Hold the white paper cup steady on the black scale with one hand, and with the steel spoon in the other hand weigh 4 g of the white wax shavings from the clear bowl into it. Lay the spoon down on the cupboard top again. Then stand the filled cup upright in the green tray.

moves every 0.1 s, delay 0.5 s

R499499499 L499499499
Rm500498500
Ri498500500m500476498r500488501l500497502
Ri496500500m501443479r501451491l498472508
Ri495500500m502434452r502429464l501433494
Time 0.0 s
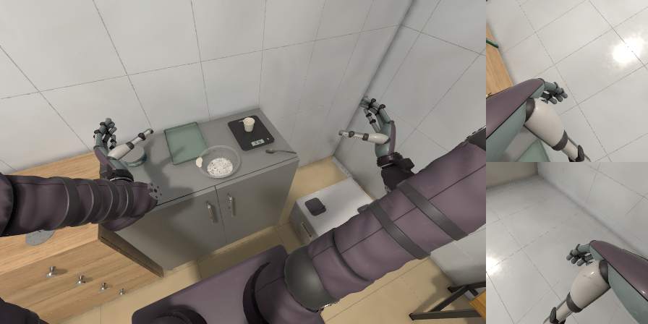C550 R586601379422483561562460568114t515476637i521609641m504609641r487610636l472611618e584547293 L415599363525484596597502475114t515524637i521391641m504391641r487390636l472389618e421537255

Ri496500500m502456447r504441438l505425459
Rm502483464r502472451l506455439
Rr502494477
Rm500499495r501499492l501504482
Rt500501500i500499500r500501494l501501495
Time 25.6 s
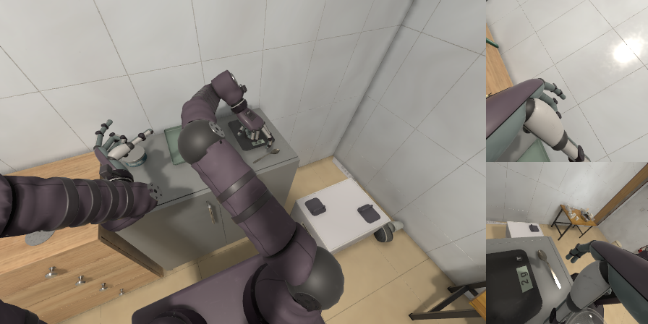C550 R508651406498600498592501461114t515475637i524610640m506610640r491532570l478532562e479577326 L415599362525484596597502475082t515525637i515391641m506465580r491468570l478469563e422537254

R477499564510449505500e531489514
R483495565518459506500e534485513
R484493562524468508500e535481510
R479491555527474512500e537479507
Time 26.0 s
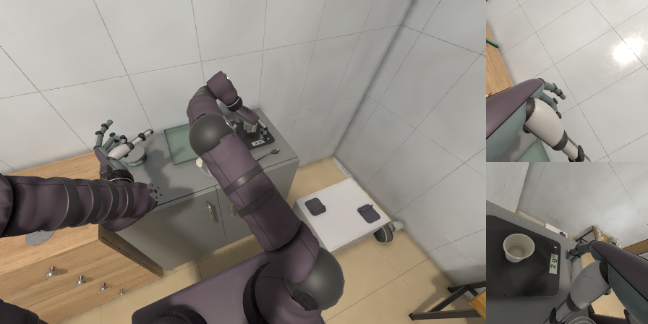C550 R500655418493599486599509513114t515475637i524610640m506610640r491532570l478532562e485576331 L415600362525484596597502475082t515525637i515391641m506465580r491468570l478469563e422537254

R469490546527476517500e537479505
R460489536524474520500e537481504
R458489527520471522500e538485505
R466490521517469520500e540489508
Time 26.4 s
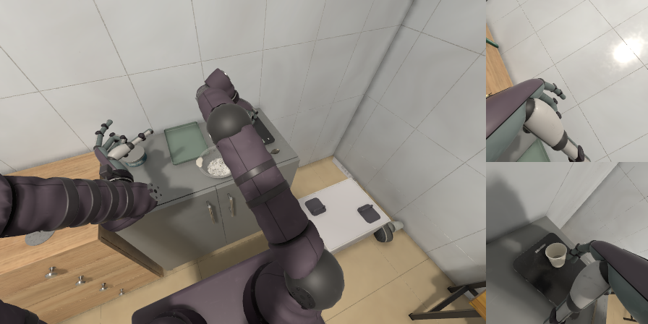C550 R493655438493600495580508559114t515475637i524610640m506610640r491532570l478532562e495573335 L416599362525484596597502475082t515525637i515391641m506465580r491468570l478469563e422537254

R480489519516467517500e543495511
R497487518517465513500e546499513
R511484516518464510500e549502513
R521482511518465508500e551503512
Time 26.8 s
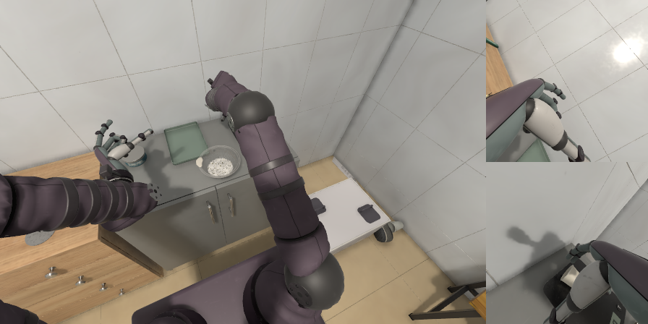C550 R482652453474595515560503580114t515475637i524610640m506610640r491532570l478532562e506567337 L415599362525484596597502475082t515525637i515391641m506465580r491468570l478469563e421537254

R524478504518465507500
R526477497517465507500i504512498
R530478490514468507500i505514498m503509499e555506505
R534483485508473508500i504514497m503511498e554508504
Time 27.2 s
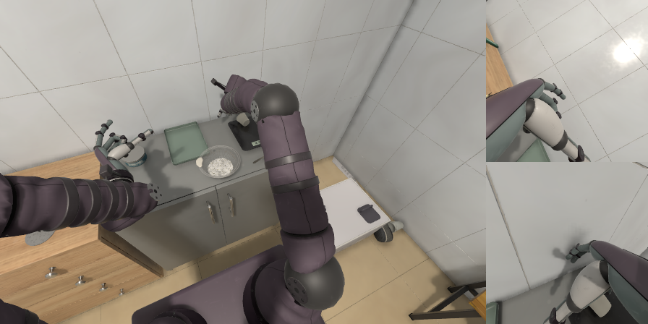C550 R477649459455587517528495596114t515475637i521603641m506610640r491532570l478532562e520566341 L416600362525484596597502475082t515525637i515391641m506465580r491468570l478469563e421537254

R539487482501481510500i503510497m503510498e551509502
R543492482495488510500i500499500m501502500e547510500
R544494483490494510500i498495501m499498501e542509499
R544496484488497509500e538509498 L500499498
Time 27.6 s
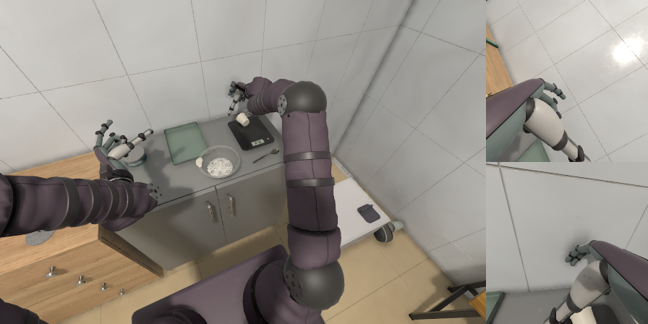C550 R484643460443581514494479598114t515475637i523607641m505604641r491532570l478532562e534566343 L415599363525484596597502475082t515525637i515391641m506465580r491468570l478469563e421537255

R542498485487499508500i499497501m499498500e534508497
R540498485488500507500e531508496
R536499486489501505500e527507495
R532499487490501504500e523506495
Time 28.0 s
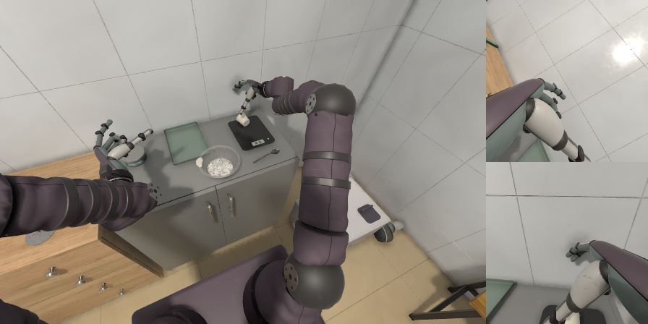C550 R496639454434575503480479596114t515475637i525612640m507612640r491532570l478532562e550568343 L415599362525484596597502475082t515525637i515391641m506465580r491468570l478469563e421537254

R527500488491501503500e519505496
R522500489492501502500e515504497
R517500491494501501500e511503497
R512499493496501501500
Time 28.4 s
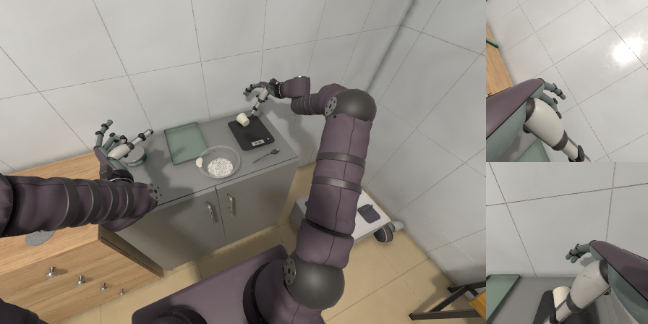C550 R508639450429570494481490598114t515475637i524610641m506610640r491532570l478532562e560570342 L415600362525484596597502475082t515525637i515391641m506465580r491468570l478469563e421537254

hold
hold
hold
hold
